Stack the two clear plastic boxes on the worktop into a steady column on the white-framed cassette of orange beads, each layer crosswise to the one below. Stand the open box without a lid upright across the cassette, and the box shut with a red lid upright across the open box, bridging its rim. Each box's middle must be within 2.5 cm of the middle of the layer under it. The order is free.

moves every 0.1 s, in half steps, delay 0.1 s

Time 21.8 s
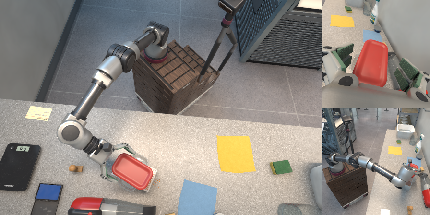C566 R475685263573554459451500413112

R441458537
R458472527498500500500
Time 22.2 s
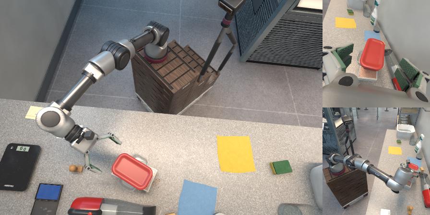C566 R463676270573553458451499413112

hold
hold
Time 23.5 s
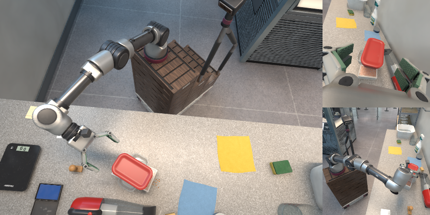C566 R461675271573553458451499413112

hold
hold
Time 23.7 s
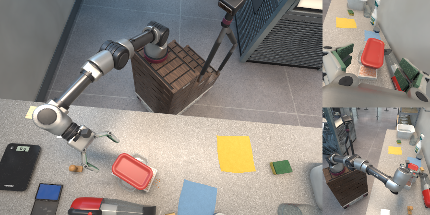C566 R461675271573553458451499413112

done
